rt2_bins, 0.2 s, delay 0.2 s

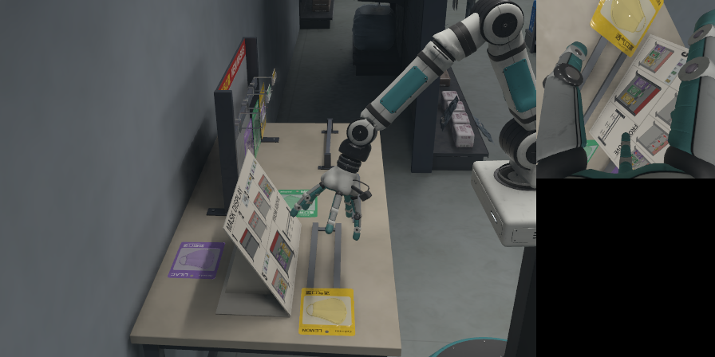R 595 115 175, 38 23 -89, 88 -40 27, 158, tips 0 -90 147, 113 -37 129, 53 73 146, -52 73 147, -112 -36 130. Base. Camera 655 1483 1057, 5 -88 -48, -100 -4 -5

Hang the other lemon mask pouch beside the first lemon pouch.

0 129 162 116 114 147 142 1 128 128 128 128 128 128 128 128 128 128 128 128 128 128 128 128 128 128
